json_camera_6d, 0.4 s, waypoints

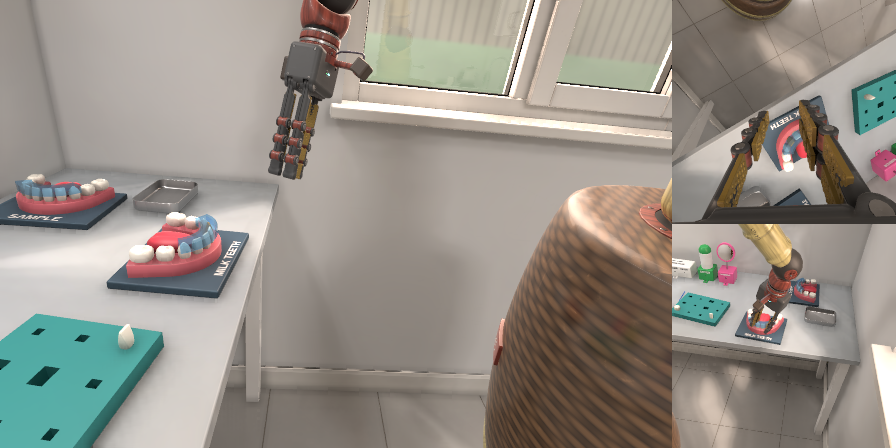R -73 -97 609, -24 96 15, -31 7 -95, 40. Camera 1153, 10 -90 -42
{"arm": {"position": [-0.073, -0.097, 0.609], "rotation": [0.918, 0.276, -0.284, -0.313, 0.067, -0.947], "gripper": 0.040}}

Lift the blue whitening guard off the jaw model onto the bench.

{"arm": {"position": [-0.127, -0.083, 0.597], "rotation": [0.956, 0.120, 0.269, 0.213, 0.348, -0.913], "gripper": 0.040}}
